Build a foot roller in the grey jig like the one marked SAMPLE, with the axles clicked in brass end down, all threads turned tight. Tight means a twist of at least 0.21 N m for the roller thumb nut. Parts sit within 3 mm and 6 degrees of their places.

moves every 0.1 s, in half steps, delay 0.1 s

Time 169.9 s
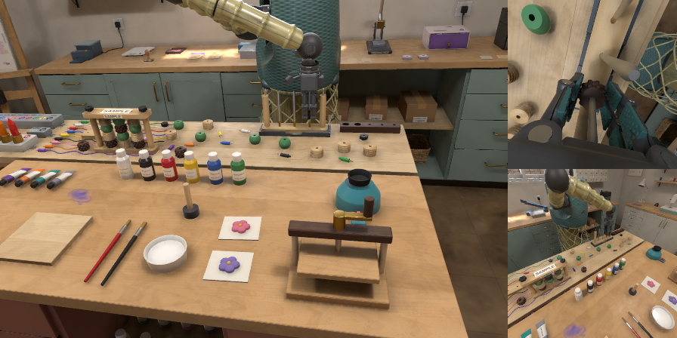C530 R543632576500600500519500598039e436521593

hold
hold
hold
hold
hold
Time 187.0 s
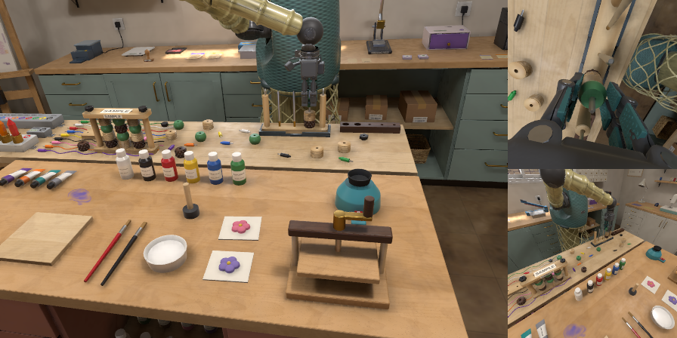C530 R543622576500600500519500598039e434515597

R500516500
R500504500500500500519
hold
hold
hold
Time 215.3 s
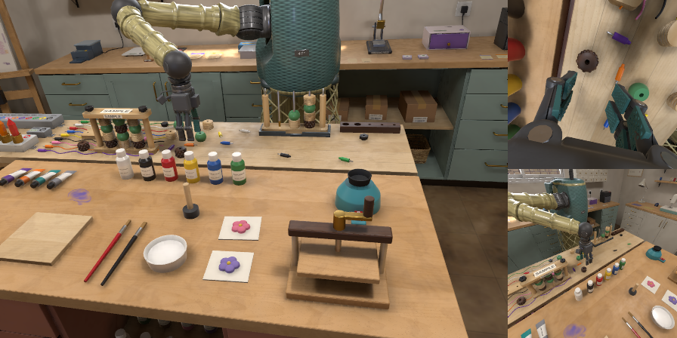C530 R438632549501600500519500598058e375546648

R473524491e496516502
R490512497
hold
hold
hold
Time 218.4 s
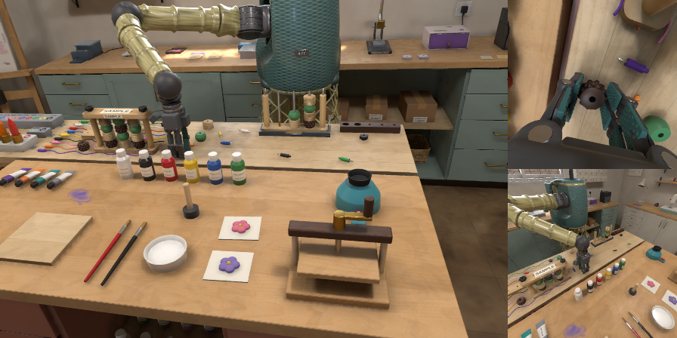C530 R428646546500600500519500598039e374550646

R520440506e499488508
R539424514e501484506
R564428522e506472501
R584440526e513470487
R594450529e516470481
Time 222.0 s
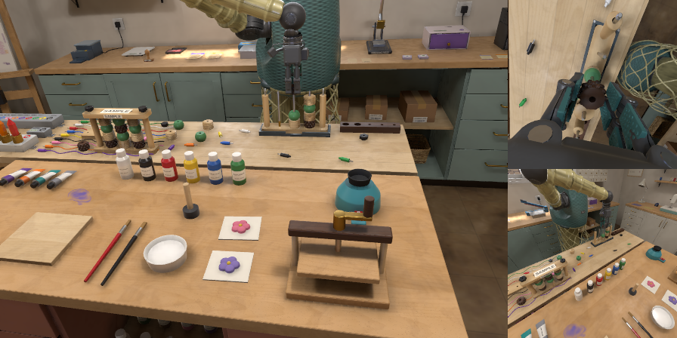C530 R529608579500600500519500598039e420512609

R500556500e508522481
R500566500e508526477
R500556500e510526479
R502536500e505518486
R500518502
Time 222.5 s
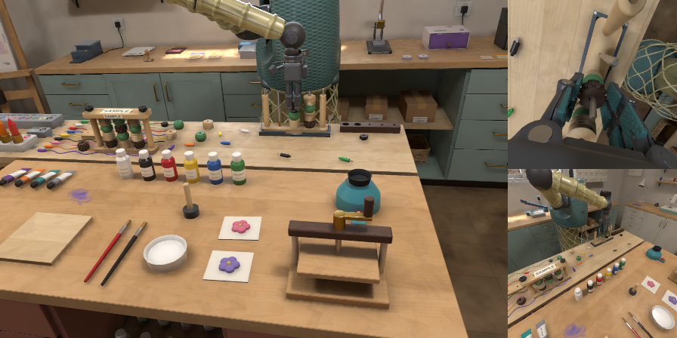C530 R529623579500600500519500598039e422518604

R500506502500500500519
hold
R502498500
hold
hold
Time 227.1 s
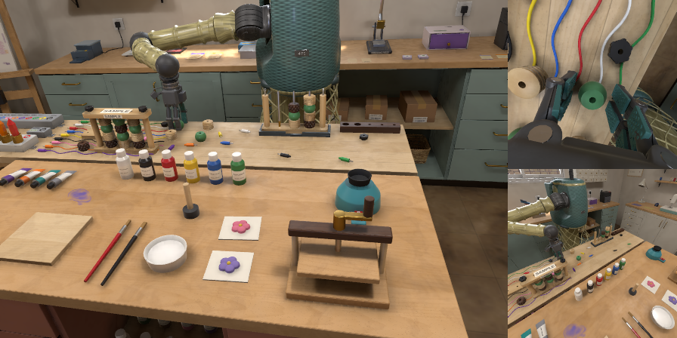C530 R415647605500600500519500598058e363591713

R502498500500500500460
R502500500500500500460
R502500500500500500460
R502500500500500500490
R500500500500500500490
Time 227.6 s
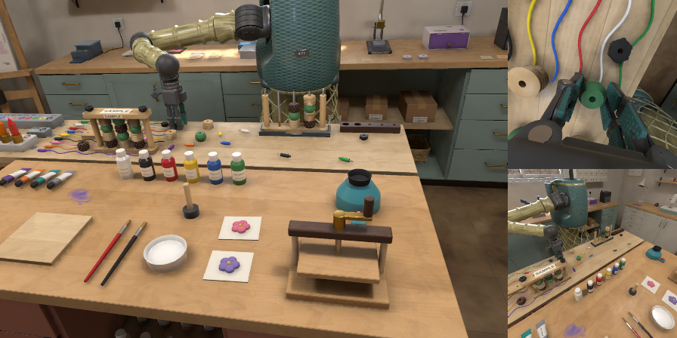C530 R415646605500600500519500598039e363591713

R500500500500500500490
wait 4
R502486500
R506468499
R520442496
R539424492
R564426484
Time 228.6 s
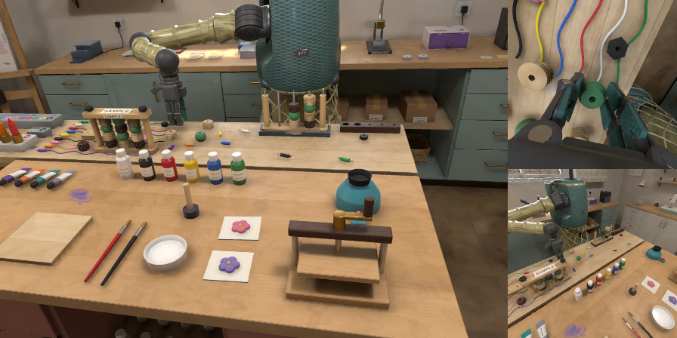C530 R416642605500600499519501598039e362590712

R584438480502500500500
R595450477
R599454477
R601454477
R601454477
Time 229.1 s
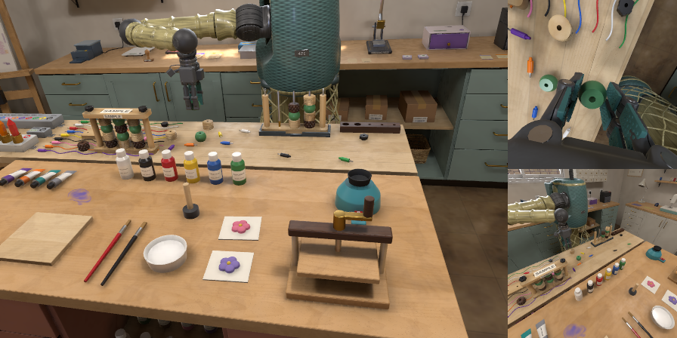C530 R438624600499600500519500598039e361570691

R601456475
R599456475
R599456475e541414404
R601456475
R603460476
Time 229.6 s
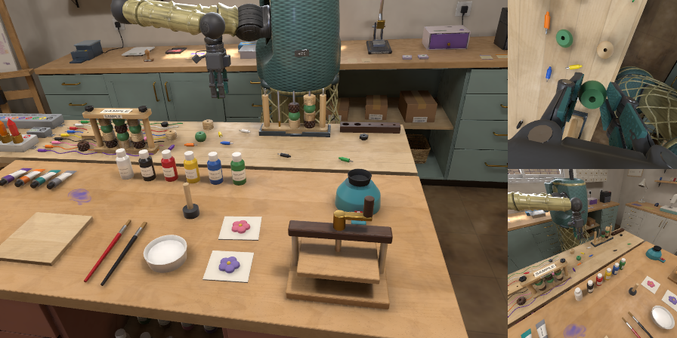C530 R462613595499600500519500598039e369543665

R603462476
R605468476e567430410
R607472474e573438411
R607478474e579442413
R607482474e582446417
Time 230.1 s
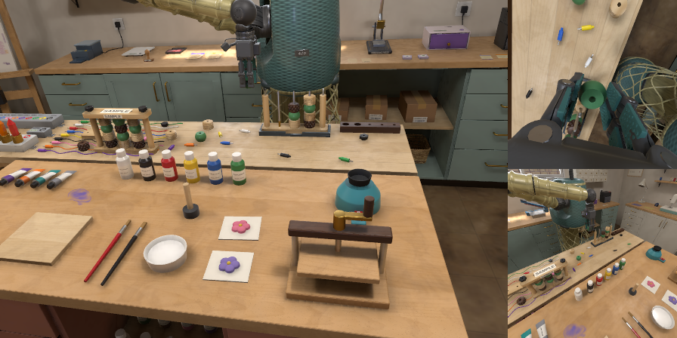C530 R490603589499600500519500598039e387522640

R609486474e586452420
R607490474e588460424
R595494475e581470435
R580498480e569480446
R555500487e548488464
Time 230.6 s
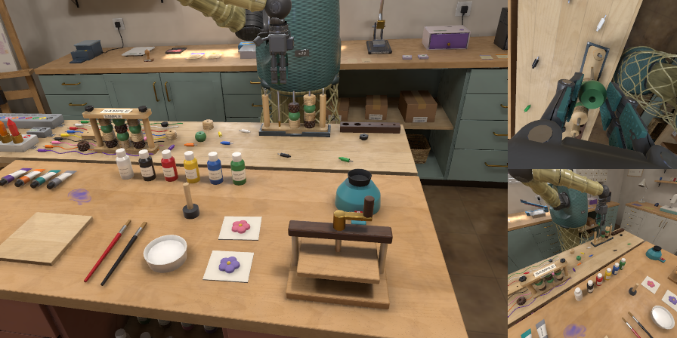C530 R518599582499600501519500598039e411509619

R535500491e528494479
R519498494
R510498497
R506500499
hold
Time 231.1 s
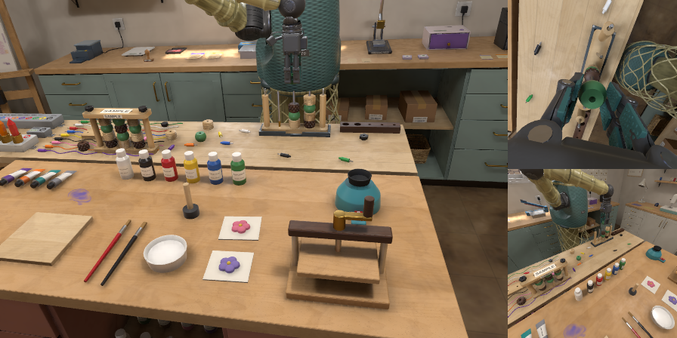C530 R529599579500600500519500598039e419507613

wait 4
R500500500
hold
hold
hold
R500512502
R500526502
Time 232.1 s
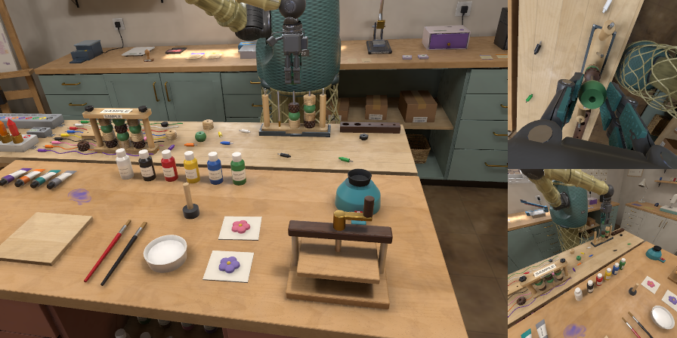C530 R529599579500600500519500598039e419507613

R500534500
R500534500
R500530500e501516488
R500526500e497516490
R500534500e501516488
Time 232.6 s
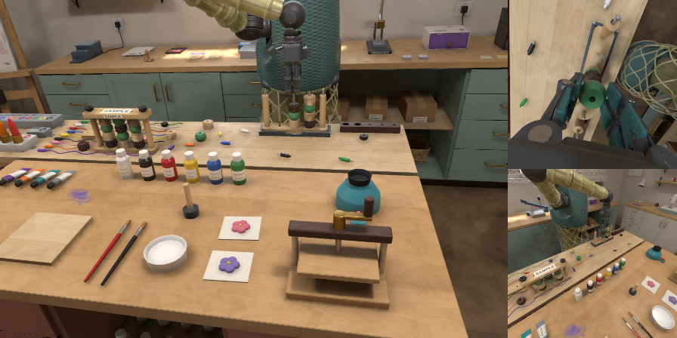C530 R529608579500600500519500598039e420510610

R500542500e506516484
R500540500e506516484
R500532500e505512488
R500518502e503508494
R500506502498500500519
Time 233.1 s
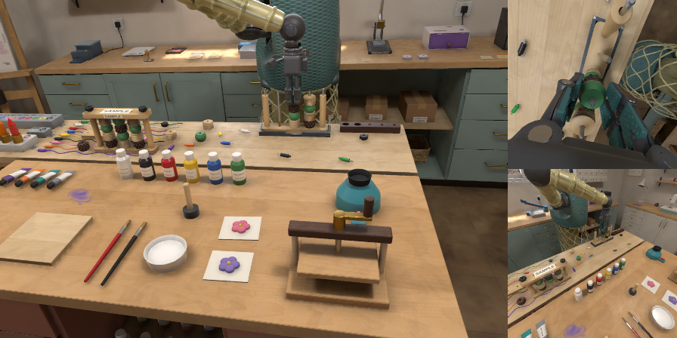C530 R529617579500600500519500598039e421514606

R500500500
R502500500500500500500
hold
hold
R500498500
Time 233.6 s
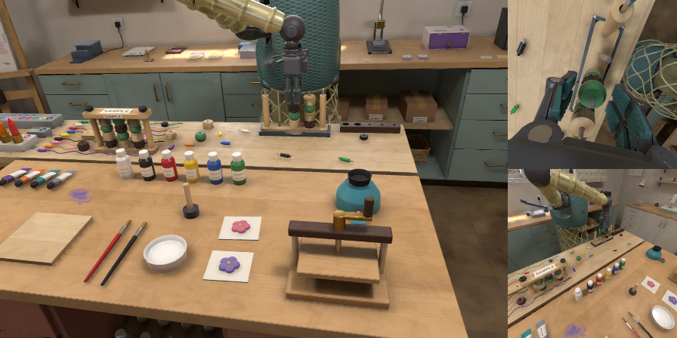C530 R529618579500600500519500598058e421514606

hold
hold
hold
R500492500
R500480500
R502460500
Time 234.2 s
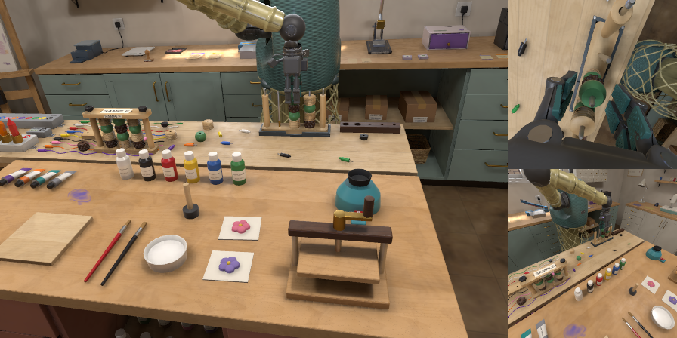C530 R529616579500600500519500598058e421514607

R502442502e492480519
R500434500e490480521
R500440500e492480521
R500456500
R502472500
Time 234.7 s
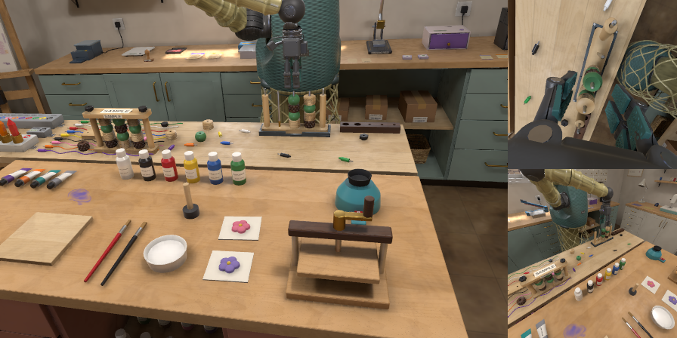C530 R529601579500600500519500598058e419509612

R502486500
hold
hold
B500500499
B500500491
B500500477
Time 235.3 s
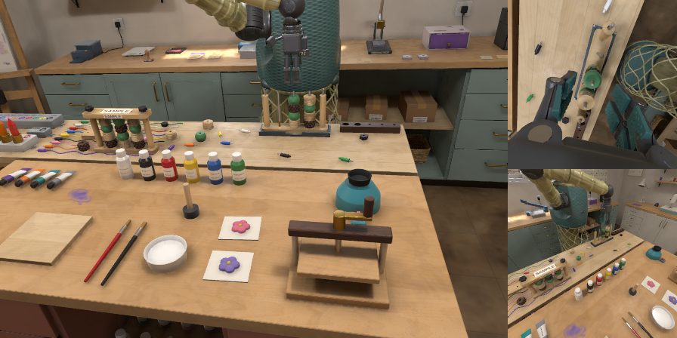C530 R529599579500600500519500598058e419507613

R498500502 B500500461
R496498504 B500500448
B500500438
B500500432
R500500500 B500500430
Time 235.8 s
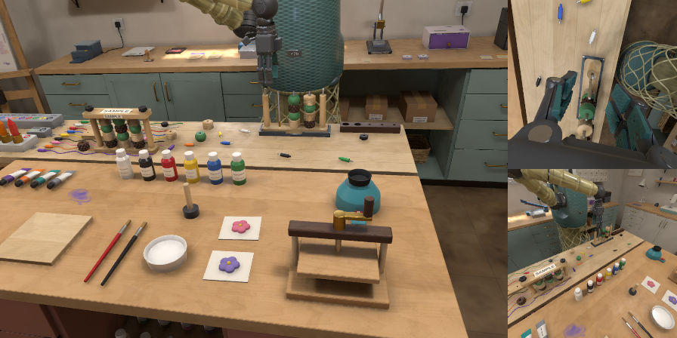C530 R504599585500600500536500593058e405507635

B500500433
B500500440
B500500450
R504500498 B500500464
B500500480
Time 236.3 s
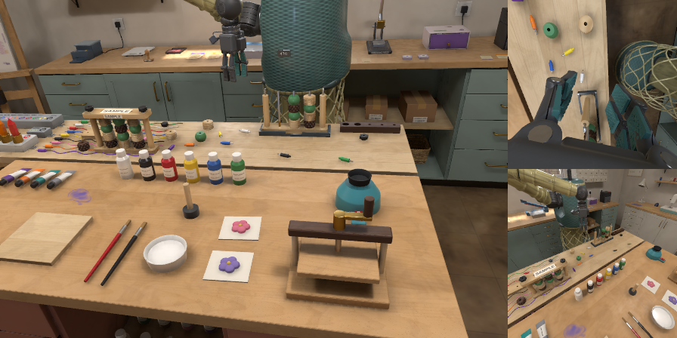C530 R477599597500600500556500583058e389507670

hold
R504500496
hold
hold
hold
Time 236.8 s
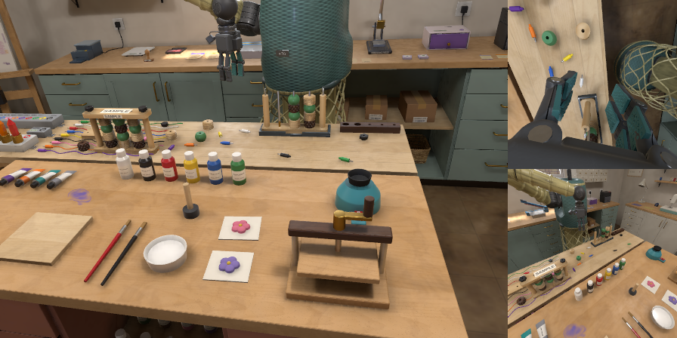C530 R475599599500600500558500582058e388507675

R486500497500504500515
R467500493500508500500
R437500490500514500500
R411502485500518500500e465524547
R397502482500522500500e463530551
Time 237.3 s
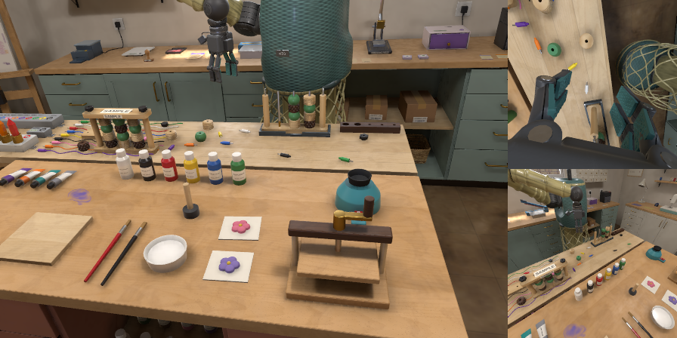C530 R465599597500600500564500577073e386508679

R391504482500524500500e467528549
R391502482500524502500e471524547
R391502482500524502500e476522542
R391502480500524502500e478520538
R389502479500524502500e481520532
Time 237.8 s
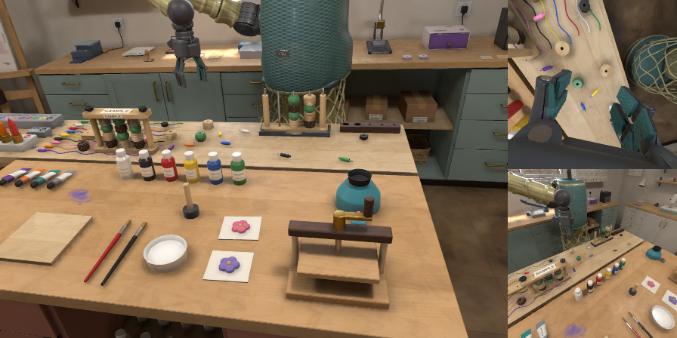C530 R436600591501600500579500561073e377516692

R389502481500524502500e483520531
R391502482500524502500e486518525
R391500480500524502500e488516517
R391500480500524502500e491514513
R391502480500526502500e493514509
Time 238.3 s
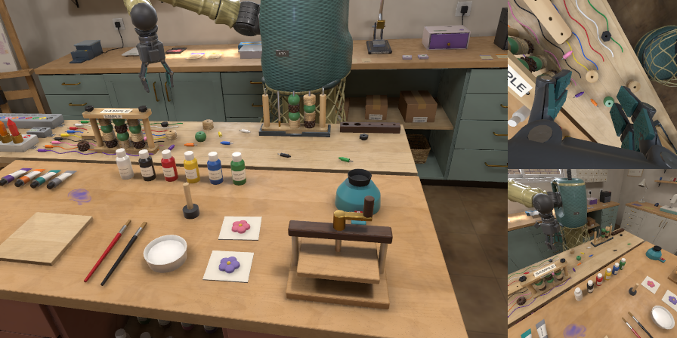C530 R408600587501600500590499544073e372521699

R393502480500526502500e494514503
R393502480500524502500
R391502480500524502500
R391502480498524502500
R393500480498524502500e498516484
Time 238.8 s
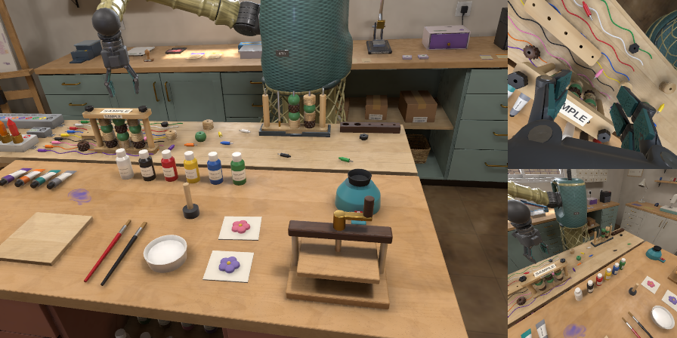C530 R376601581501600500598499520073e371525700

R391502480500524502500e498518478
R392502478500524502500e501514470
R392500478500524502500e503512464
R393502480500524502500e504518460
R393504480500524502500
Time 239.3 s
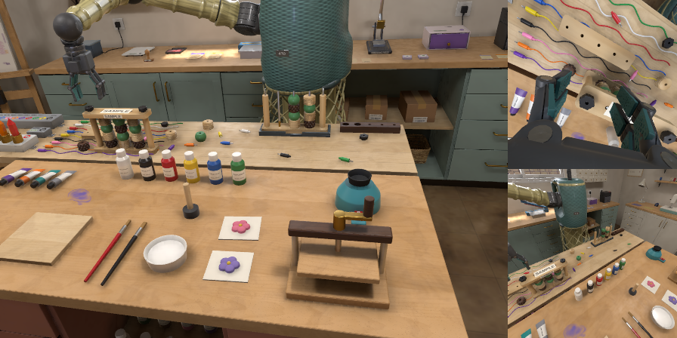C530 R346602576501600500600499497073e371529693

R400512478500524502500
R423538483500518502500
R451568487500510504500
R476592494e492546481
R494604495498502502500e489548493
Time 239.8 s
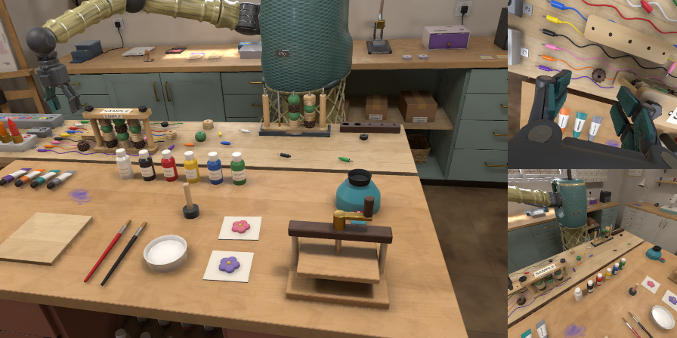C530 R325613572501600501598499481073e372536681

R502606496e491544493
R504596496e495538491
R504572498e496532496
R504544500
R502518500
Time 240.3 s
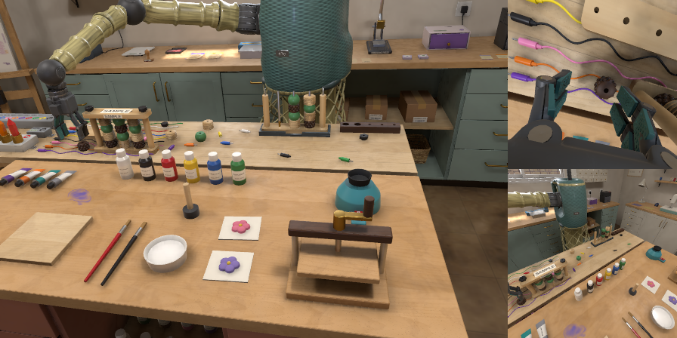C530 R325638571500600500598500481073e370548678

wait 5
R502498500
hold
hold
R510500501
R520506500
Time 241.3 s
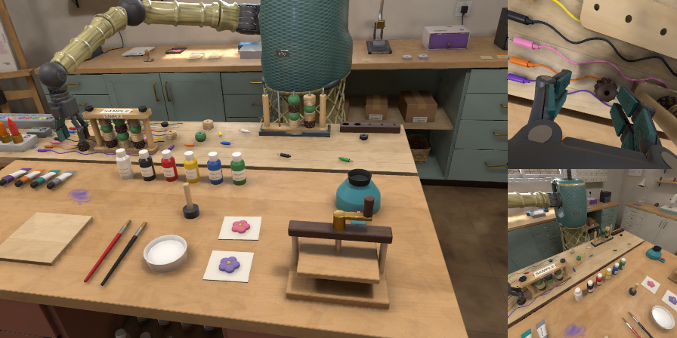C530 R325639571500600500598500481073e370549678

R522518498
R518530498
R510534499
R504526500
R502510500
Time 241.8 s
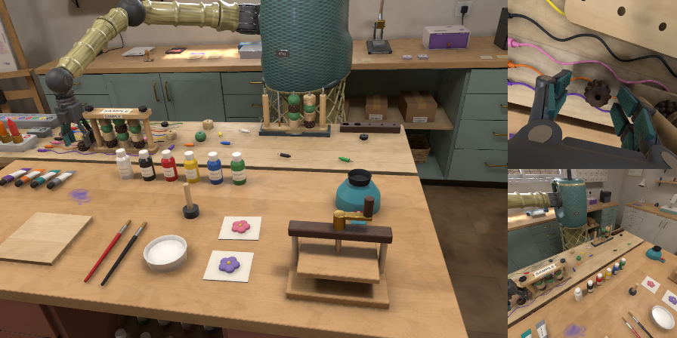C530 R329644571500600500598500481073e370550678

R502500500
R502498500500500502460
R502498500500500502460
R502498500500500500460
R500498500500500500460
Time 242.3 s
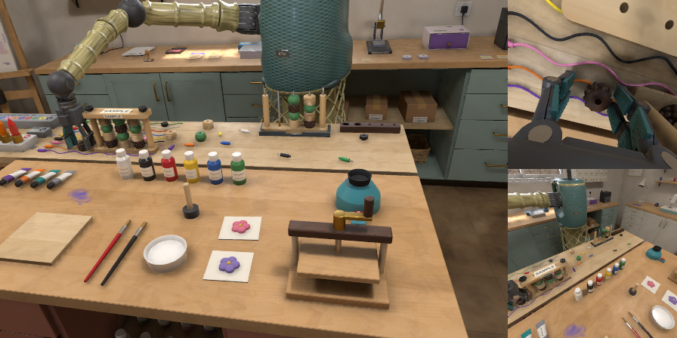C530 R329647571500600500598500481064e370550678

R500498498500500500490
R502498498500500500490
R502498500500500500490
hold
hold
hold
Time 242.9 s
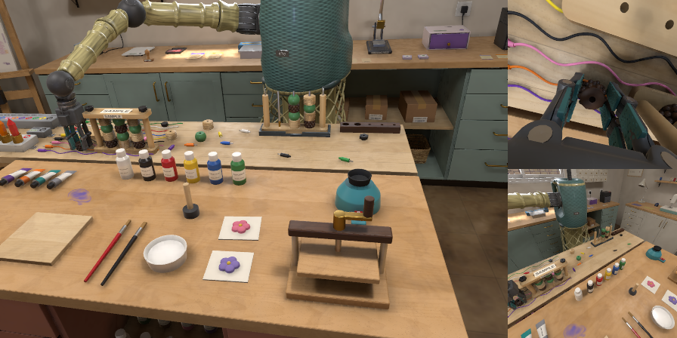C530 R329647571500600500598500481039e370550678

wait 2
R502482500
R502464500e497492506
R502432500
R502410500
R502392500
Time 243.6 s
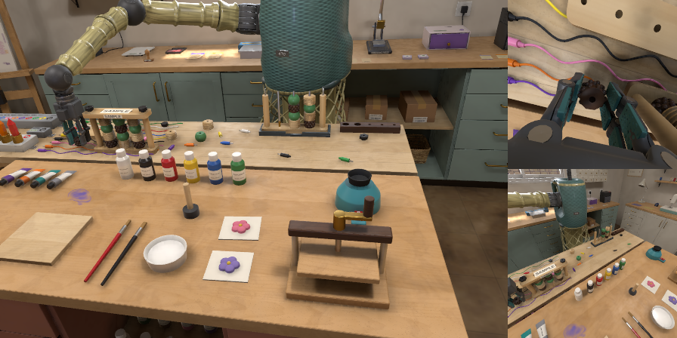C530 R329639571500600500598500481039e370548680

R502388500e507458509
R502386500e507460509
R504392500502498500500e509460507
R522404500502494500500e509460509
R546424500502490500500
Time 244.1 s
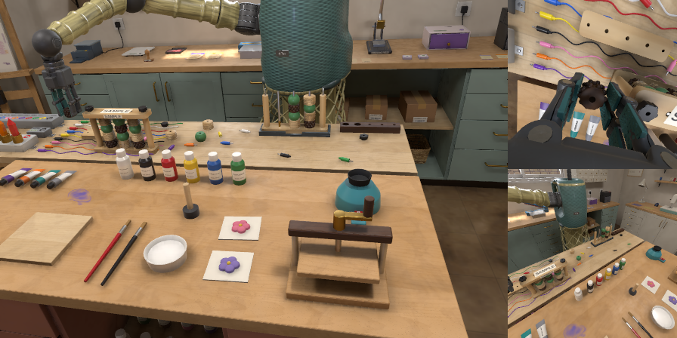C530 R329610571500600500598500481039e372535683

R576456503500484500500
R600480506500476498500
R610496506500472498500e497486530
R612500505500472498500e498490524
R614502505500474498500e500488516
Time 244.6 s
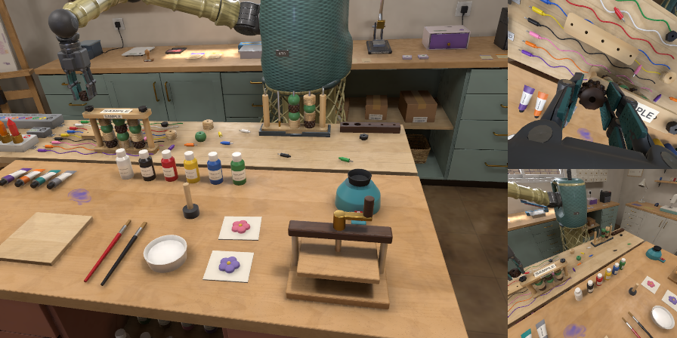C530 R350599573499600500600501499039e372527690

R614498505500474498500e503484510
R616500505500472498500e503488506
R614500505502472498500e504490500
R614500505502472498500e507488495
R614500505500474498500e507488491
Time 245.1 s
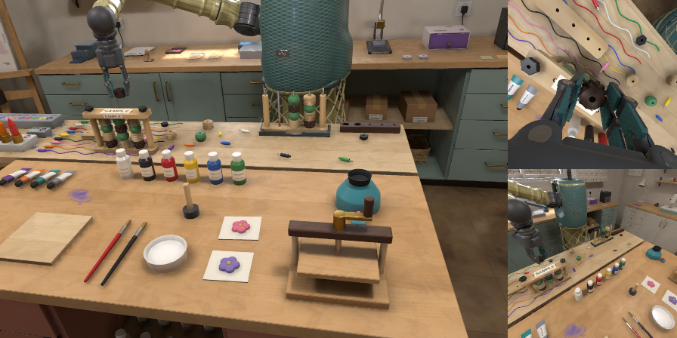C530 R380599574499600500597501524039e373523693

R614502505500474500500e509488487
R614500505500472498500e512486481
R614500505500472498500e514486477
R612500505500472498500e515486473
R614500505500472498500e517486467
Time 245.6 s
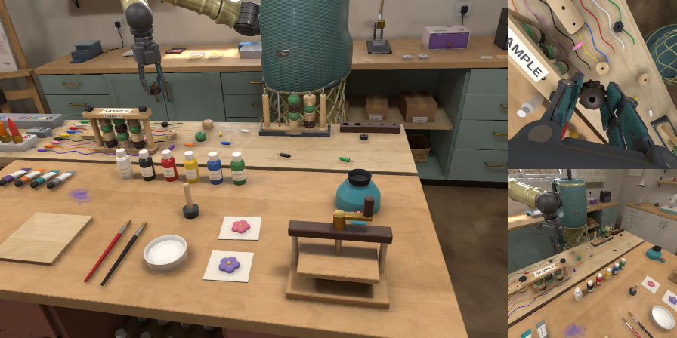C530 R407599576499600500589500545039e376519689

R614500503500474498500e520484464
R614502503500474500500e524482460
R614500505500472500500e526484456
R614500505500472498500e526486454
R612500505500474498500e531486451
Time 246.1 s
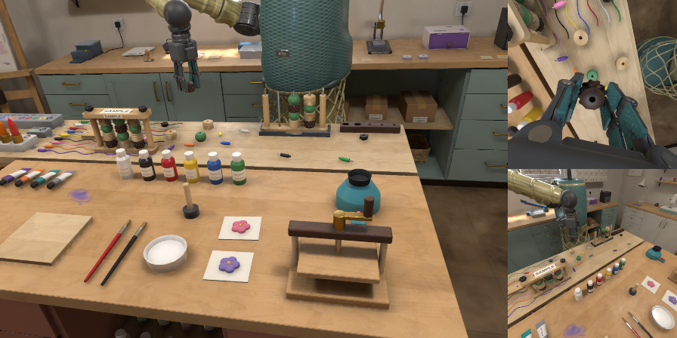C530 R438599577499600500575501566039e382514679

R612500505500474498500e535484447
R612500505500472498500e537486445
R614500505500472498500e542486442
R612500505500474498500e546488440
R612500507500474498500e548488440
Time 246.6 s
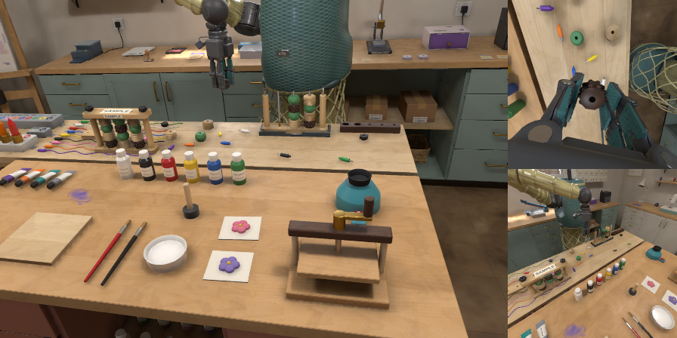C530 R471599579499600500553500585039e393510664

R612500507500474500500e552488439
R612500505500472500500e556490437
R610500505500474498500e558492439
R598500503500476498500e553494447
R582500504500480498500e547498454
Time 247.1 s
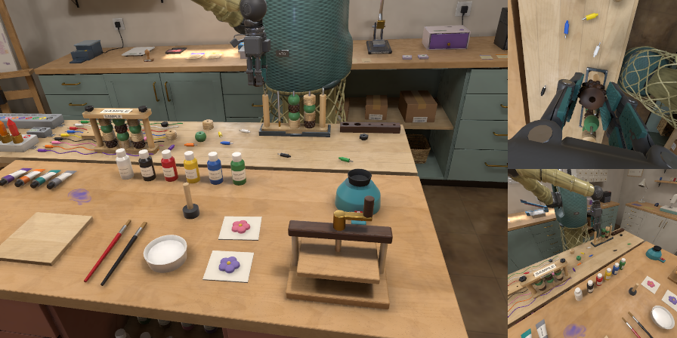C530 R498599581499600500533500594039e408506648

R556500503500486498500e533500469
R536498501500492500500e520500482
R518498502500496500500e511500491
R508500501
R504500500
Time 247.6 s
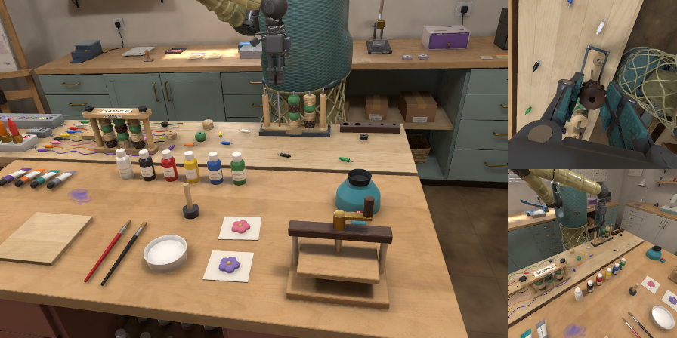C530 R515599582499600500519500598039e417506640

hold
hold
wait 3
R500500498
hold
hold
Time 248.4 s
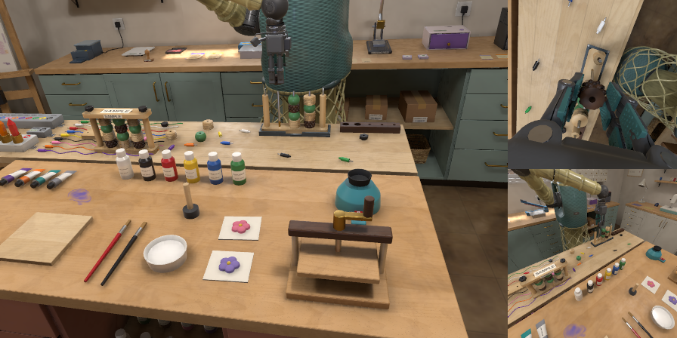C530 R516599582500600500519500598039e417505640

hold
R500512502
R500524502
R500532500
R500532498
R500530500e495518489
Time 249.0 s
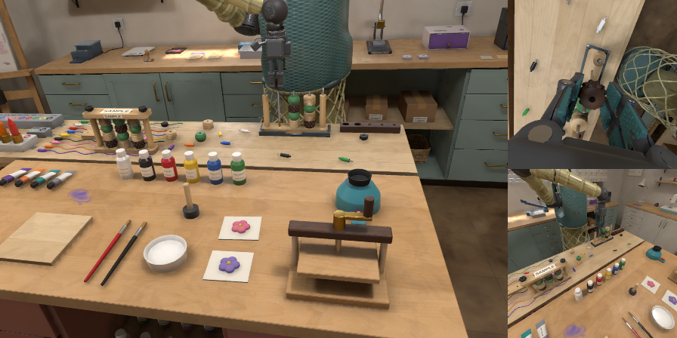C530 R515604582500600500519500598039e417507638

R500526500
R500528500
R500536500
R500552500e502524482
R500566500e500534476
